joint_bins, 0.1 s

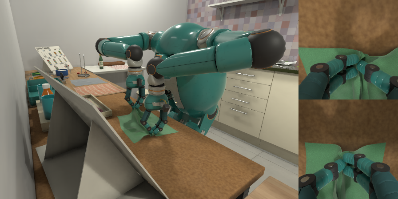R joints 103 24 -77 105 -96 87 102, 348 76 851, -2 0 -100, -100 -1 2, 0, tips 0 -13 146, 12 -1 146, -12 -2 145. L joints 70 83 -64 131 -100 78 55, 360 268 815, -2 0 -100, 98 -18 -2, 0, tips 0 22 143, 12 8 143, -12 8 142. Torso joints 431. Base. Camera 692 765 1138, -49 -81 -32, -86 51 1

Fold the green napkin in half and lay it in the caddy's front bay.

128 128 128 128 128 128 128 0 128 128 128 128 128 128 128 128 128 130 130 130 130 132 130 128 0 128 128 128 128 128 128 128 128 128 128 128 128 128
